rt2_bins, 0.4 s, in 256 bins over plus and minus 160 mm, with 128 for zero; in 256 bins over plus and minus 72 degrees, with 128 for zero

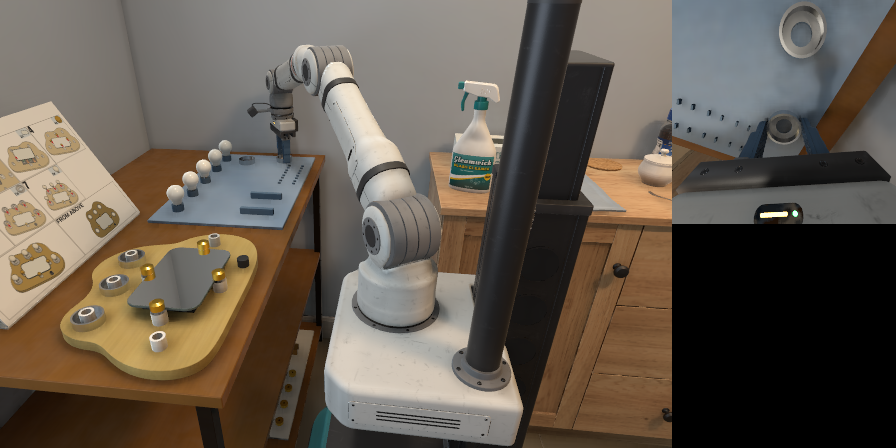R 416 -602 803, 0 1 -100, 51 -86 0, 47. Base. Camera 81 702 1261, 12 -88 -46, -99 -13 0

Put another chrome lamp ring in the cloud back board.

0 128 128 143 128 128 128 171 128 128 128
